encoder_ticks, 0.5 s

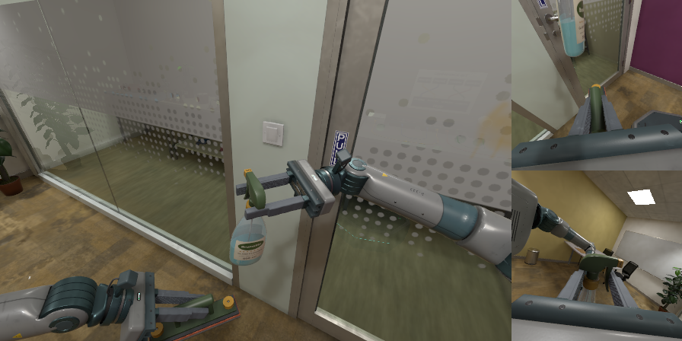R joints 72 40 -70 103 -22 52 -90, 518 20 408, -34 94 -2, 91 33 24, 52. L joints 57 68 -85 135 -119 26 2, 462 133 136, 31 -76 -57, -93 -37 0, 24. Torso joints 694. Base. Head 0 30. Camera 145 1 695, 87 0 -50, 0 -100 0
2863,2505,1252,3217,1798,2638,1026,52,2696,2820,1076,3581,696,2338,2066,24,694,0,0,2048,2048,2388

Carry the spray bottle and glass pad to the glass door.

2862,2505,1252,3217,1799,2638,1025,49,2696,2821,1076,3581,696,2338,2066,0,695,4,-12,2029,2047,2388
